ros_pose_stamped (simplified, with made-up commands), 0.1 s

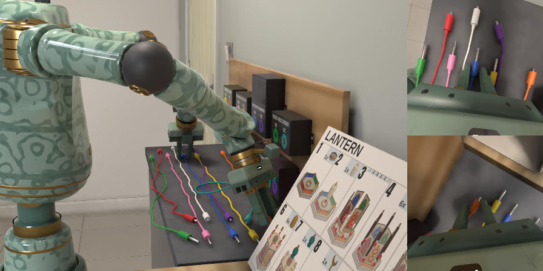R 538 -355 35, 30 -30 -90, -72 -70 0, 29. L 440 291 15, -1 43 -90, 100 2 0, 23. Base. Camera 230 -1344 442, 16 96 -21, 99 -17 0
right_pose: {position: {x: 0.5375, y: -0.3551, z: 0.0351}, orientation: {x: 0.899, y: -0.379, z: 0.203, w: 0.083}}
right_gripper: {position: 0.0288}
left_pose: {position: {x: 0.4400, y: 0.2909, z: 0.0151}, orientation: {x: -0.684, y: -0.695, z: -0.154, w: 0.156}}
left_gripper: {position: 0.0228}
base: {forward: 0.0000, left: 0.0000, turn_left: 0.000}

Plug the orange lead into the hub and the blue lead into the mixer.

right_pose: {position: {x: 0.5240, y: -0.3546, z: 0.0245}, orientation: {x: 0.889, y: -0.403, z: 0.201, w: 0.089}}
right_gripper: {position: 0.0192}
left_pose: {position: {x: 0.4398, y: 0.2910, z: 0.0139}, orientation: {x: -0.685, y: -0.695, z: -0.153, w: 0.157}}
base: {forward: 0.0002, left: -0.0001, turn_left: 0.000}
